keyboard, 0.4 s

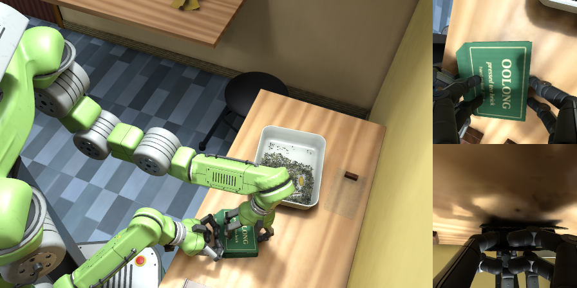R 8 1102 486, 72 68 14, -19 0 98, 0, tips 0 -1 147, 18 11 109, -18 11 108, -18 -11 108. L 74 1082 510, -23 97 0, 97 23 1, 71, tips 18 43 146, 18 -43 147, -18 -43 146, -18 44 147. Base. Camera 1907, 0 80 60, 100 0 0

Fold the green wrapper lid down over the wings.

R> a35 r12 w6 L> x2 ring 0 -1 0
